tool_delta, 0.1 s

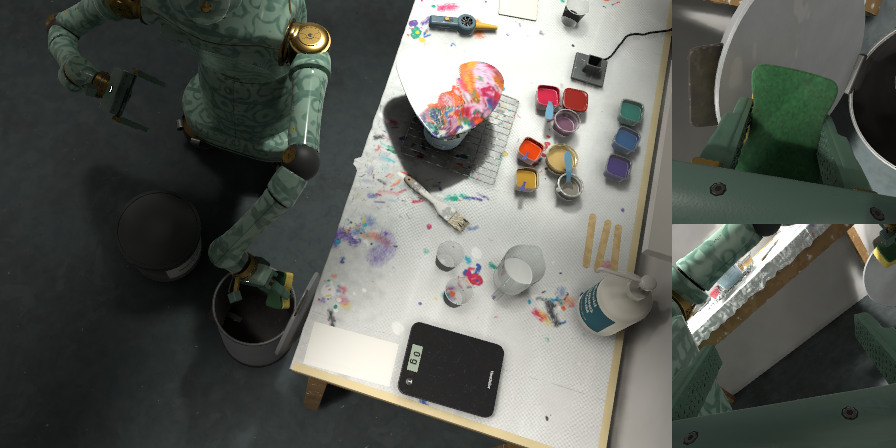R -354 1587 940, 93 8 -36, -36 45 -82, 110. L -29 1799 519, 62 74 -27, -66 67 33, 50. Camera 2380, 6 93 37, 100 -7 0

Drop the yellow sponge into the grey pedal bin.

R500500500 L501543496493505499498
